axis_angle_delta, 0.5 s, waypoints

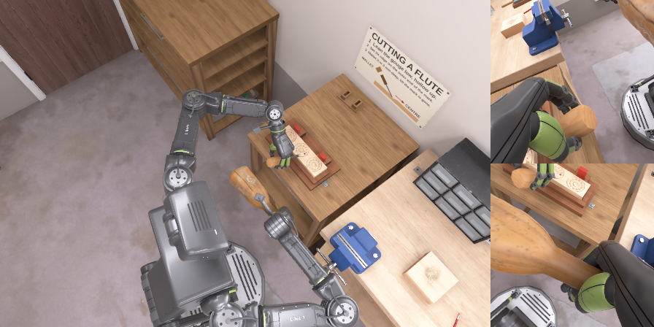R 297 42 1030, -37 14 -92, 91 28 -32, 0, tips 13 49 119, 21 43 122, 6 35 117, -11 44 118, -27 46 108. L 416 272 981, -29 -5 -96, -30 95 4, 31, tips 7 -24 123, 25 -68 125, 6 -71 125, -10 -43 56, -22 -41 51. Base. Camera 107 -254 2278, 14 39 -91, 93 -37 -2

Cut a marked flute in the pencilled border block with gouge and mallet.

right position: -1.0 -0.2 0.8; rotation: 0.71 0.31 0.63 2.9; thumb: 1.0 2.9 -1.7; index: -0.4 -3.1 -2.3; middle: 0.0 0.0 0.0; ring: 0.0 0.0 0.0; little: 0.0 0.0 0.0
left position: 0.0 0.0 -0.1; rotation: -0.48 -0.30 -0.83 2.6; gripper: 1.6; thumb: 1.3 -5.0 -2.6; index: -0.4 2.5 -1.0; middle: -0.1 2.7 -1.3; ring: 0.0 0.0 0.0; little: 0.1 0.1 0.1
base: 0.0 0.0 0.0
